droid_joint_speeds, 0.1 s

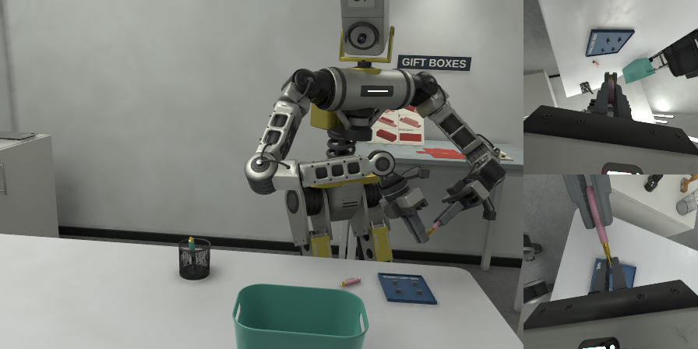R joints 31 39 -53 118 -139 70 -30, 422 -78 116, 38 39 -84, 92 -8 38, 7. L joints 33 35 -52 103 -94 48 -83, 416 -11 149, 10 -86 -50, 84 -19 51, 10. Torso joints 420. Base. Camera 1198 -893 528, -87 42 -25, 43 90 3

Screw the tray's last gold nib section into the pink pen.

[0.00, 0.00, 0.00, 0.00, 0.00, 0.00, 0.00, 1.00, 0.03, 0.03, -0.07, 0.02, -0.02, -0.06, -2.01, 0.92, 0.000, 0.000, 0.000, 0.00]
